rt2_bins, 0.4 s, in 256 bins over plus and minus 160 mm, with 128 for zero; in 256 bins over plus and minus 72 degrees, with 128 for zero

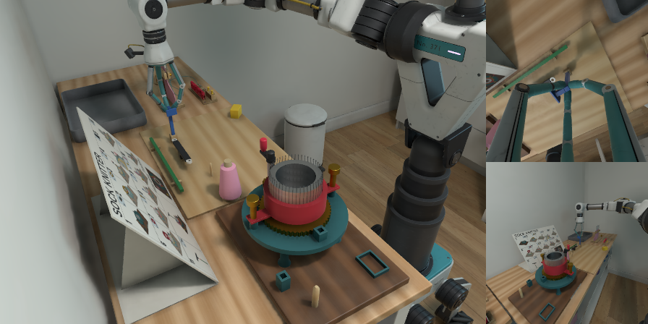R 541 -538 135, 0 0 -100, -93 -38 0, 6, tips 0 -9 199, 8 4 198, -8 7 199. Base. Camera 863 452 648, -41 -70 -58, -85 53 -5

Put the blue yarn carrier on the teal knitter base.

0 126 151 165 128 128 143 255 128 129 127 127 129 128 129 126 128 128 128 128
